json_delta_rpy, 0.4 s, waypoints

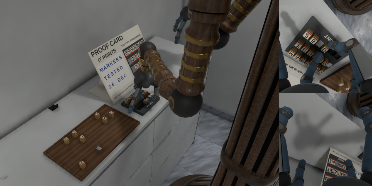R 568 -351 1122, 0 0 -100, 0 100 0, 195, tips 0 -110 179, 109 0 179, 0 109 179, -109 0 179. L 467 86 944, 0 0 -100, -98 -21 0, 28, tips 0 23 179, 137 0 165, 0 -24 179, -137 0 165. Camera -300 833 1826, 58 -53 -62, -67 -74 1

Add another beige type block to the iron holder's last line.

{"right": {"position": {"x": 0.2, "y": 0.8, "z": 0.3}}, "left": {"position": {"x": 18.4, "y": 53.8, "z": 17.2}, "rotation": {"roll": -0.1, "pitch": 0.2, "yaw": 0.0}, "grip": 0.13, "thumb": {"thumb_x": 0.0, "thumb_y": -0.3, "thumb_z": -0.5}, "index": {"index_x": 6.9, "index_y": 0.0, "index_z": -5.5}, "middle": {"middle_x": 0.0, "middle_y": 2.0, "middle_z": 0.3}, "ring": {"ring_x": -6.9, "ring_y": 0.0, "ring_z": -5.5}}}
